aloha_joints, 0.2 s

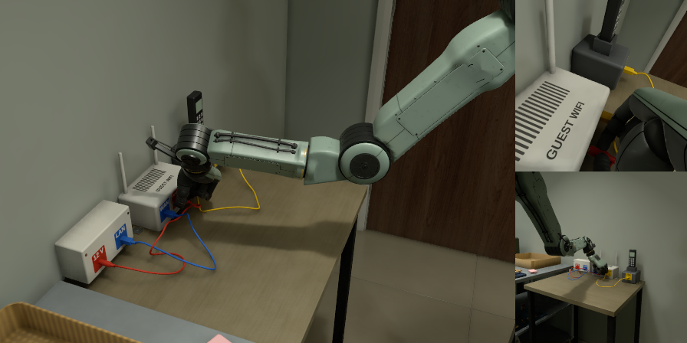R joints -16 33 63 -31 -89 112, 741 82 813, 31 16 -94, 0 -99 -17, 0, tips 21 43 129, 25 65 132, 8 54 76, -13 52 67. Torso joints 650. Base. Camera 133 1035 1608, 34 -78 -53, -92 -40 0
[-0.284, 0.576, 1.098, -0.541, -1.552, 1.961, 0.00, 0.021, 0.043, 0.129, 0.025, 0.065, 0.132, 0.008, 0.054, 0.076, -0.013, 0.052, 0.067, 0.650, 0.000, 0.000, 0.000]

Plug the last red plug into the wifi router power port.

[-0.280, 0.603, 1.050, -0.538, -1.531, 1.967, 0.00, 0.025, 0.067, 0.115, 0.030, 0.042, 0.116, 0.008, 0.054, 0.076, -0.013, 0.052, 0.067, 0.650, 0.000, 0.000, 0.000]
